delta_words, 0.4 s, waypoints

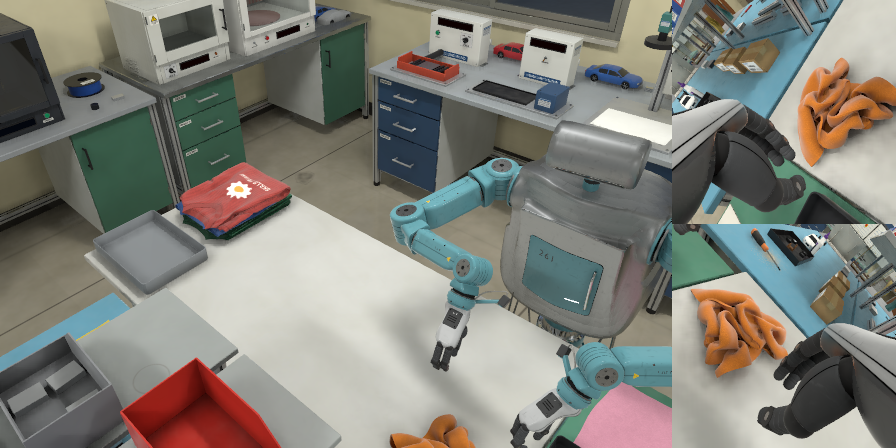R 221 1050 854, 0 100 1, -62 1 -79, 33, tips 15 23 125, 21 71 125, 4 71 126. L 354 1050 644, 1 100 1, 93 -2 37, 21, tips 16 -31 123, 21 -65 124, 4 -70 124. Base. Camera 1204, -3 60 80, 100 4 0

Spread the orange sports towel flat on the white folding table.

R right 8 down 63 near 53 tipnear 1 cw 1 open 1t500499500i500500500m500500499 L left 44 down 66 near 28 cw 8 tipleft 1 open 12t500509501i500494501m500499500 B500500500
